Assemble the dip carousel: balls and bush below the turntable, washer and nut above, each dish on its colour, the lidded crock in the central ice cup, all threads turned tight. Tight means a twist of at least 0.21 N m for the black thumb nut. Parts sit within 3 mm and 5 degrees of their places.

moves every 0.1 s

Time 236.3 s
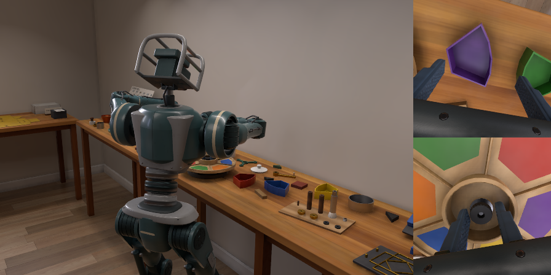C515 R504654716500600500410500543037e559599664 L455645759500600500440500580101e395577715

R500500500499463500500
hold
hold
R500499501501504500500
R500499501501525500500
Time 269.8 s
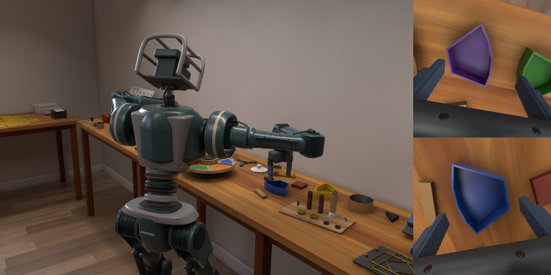C515 R585655654500600500581500558100e599594581 L455645759500600500440500580101e395578715

hold
hold
R499509502500499500500
R499518502500498500500
R499522501
R500519501
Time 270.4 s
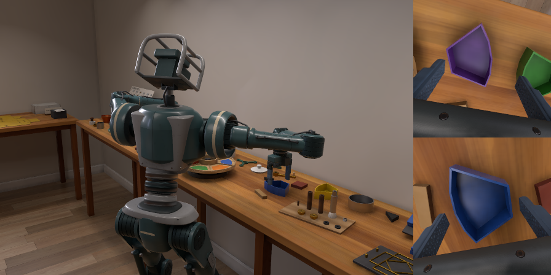C515 R585661655500600500580500560100e599596582 L455645759500600500440500580101e395578715

R500511500
R500504500
hold
hold
R500499500500500500460
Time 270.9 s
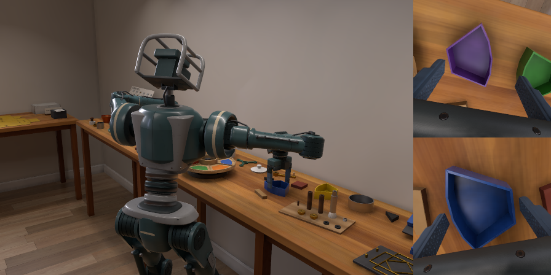C515 R585664655500600500580500560100e599596582 L455645759500600500440500580101e395578715

R500499500500500500460
R500500500500500500460
R500500500500500500460
R500500500500500500460
R500500500500500500490
R500498500500500500490
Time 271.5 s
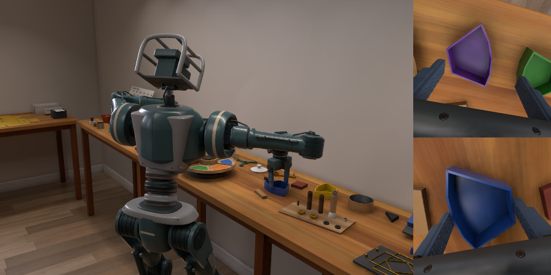C515 R585664655500600500580500560084e599596582 L455645759500600500440500580101e395578715

R500487500500500500490
R499474502500498500500
R494461506500492500500
R489454513500485500500
R481461523500475500500e505495528
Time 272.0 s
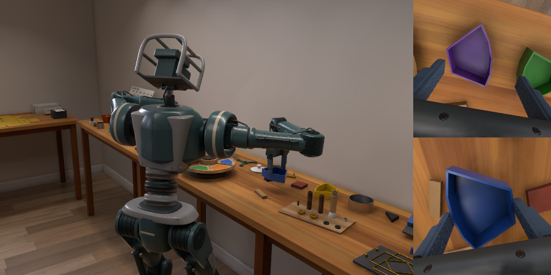C515 R582646659500600500570500572084e600594585 L455645759500600500440500580101e395578715

R474473531500466500500
R471484535499461500500
R470491536500460500500
R469494537500459500500
R469495537500459500500
